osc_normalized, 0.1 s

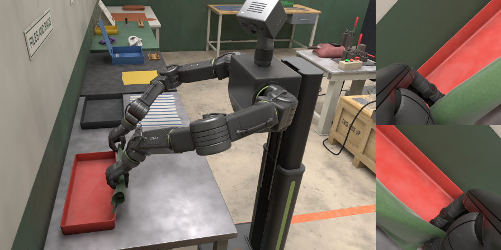R 598 -91 81, -1 0 -100, 100 -1 -1, 2, tips 12 28 106, 21 41 105, 7 43 106, -9 36 47, -18 35 42. L 600 150 94, 0 0 -100, -100 1 0, 20, tips 13 -10 106, 22 -42 106, 7 -42 107, -8 -35 51, -18 -34 46. Base. Camera 541 1030 822, -18 -85 -49, -98 19 3

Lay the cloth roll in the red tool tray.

[0.083, 0.003, -0.038, 0.000, 0.000, 0.000, 1.00, 0.000, 0.000, 0.000, 0.000, 0.000, 0.000, 0.000, 0.000, 0.000, 0.000, 0.000, 0.000, 0.000, 0.000, 0.000, 0.085, 0.007, -0.039, 0.000, 0.000, 0.000, 0.88, 0.000, 0.000, 0.000, 0.000, 0.000, 0.000, 0.000, 0.000, 0.000, 0.000, 0.000, 0.000, 0.000, 0.000, 0.000, 0.000, 0.000, 0.000]
